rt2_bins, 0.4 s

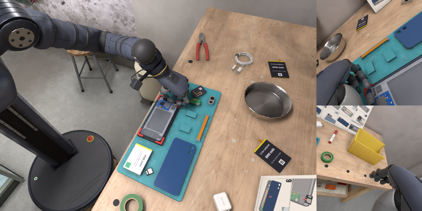R 373 13 280, 0 0 -100, 100 0 0, 96, tips 15 -12 123, 21 106 124, 4 106 125, -13 107 122, -28 104 102. L 416 502 25, 0 0 -100, -90 -44 0, 3, tips 18 -34 106, 19 -59 108, 7 -44 65, -10 -42 57, -22 -41 52. Base. Camera 700 217 616, -45 33 -83, 66 75 -6

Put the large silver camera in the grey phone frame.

0 128 128 128 128 128 128 0 128 128 128 128 128 128 128 128 128 128 128 128 128 128 128 128 128 124 128 128 128 255 128 128 128 128 128 128 128 128 128 128 128 128 128 128 128 128 128 128
